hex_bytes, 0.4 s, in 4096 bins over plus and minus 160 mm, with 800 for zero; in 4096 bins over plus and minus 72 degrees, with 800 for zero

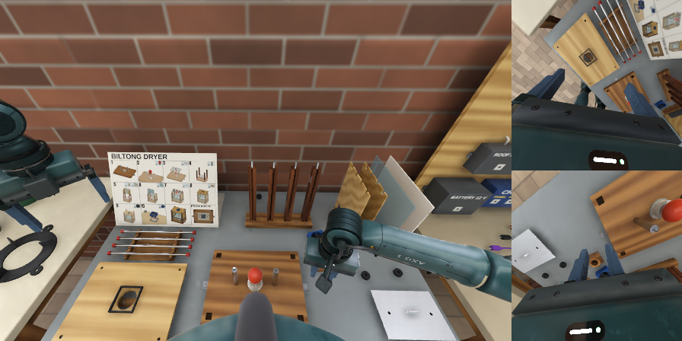R 171 546 232, 1 100 1, -96 0 28, 30. L -388 340 276, 0 100 0, 77 0 63, 110. Base. Head 0 40. Camera 712, 0 64 77, 100 0 0

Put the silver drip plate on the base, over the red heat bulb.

7B83DE81A80280448EB91800800800800800800000800800800800800
